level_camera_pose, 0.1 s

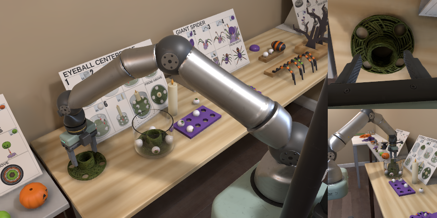R -300 734 734, 0 100 0, 64 0 77, 74. Base. Camera 788, -2 60 80, 100 4 0
R425684433500600500564500577074 B500500500

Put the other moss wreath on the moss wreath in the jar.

R425687434500600500564500577074
